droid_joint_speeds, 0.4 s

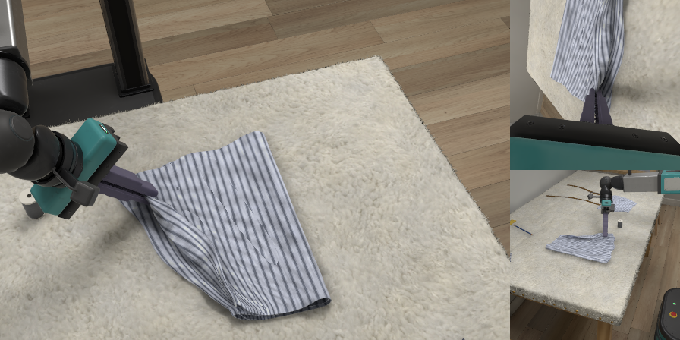R joints 1 80 151 32 -94 -23, 658 129 31, -20 54 -82, 27 -77 -58, 3. Torso joints 610. Camera 1272 126 800, -61 17 -77, 29 96 -2

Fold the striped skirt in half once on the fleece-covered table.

[0.02, -0.01, 0.001, 0.00, 0.00, -0.02, 1.00, 0.000]
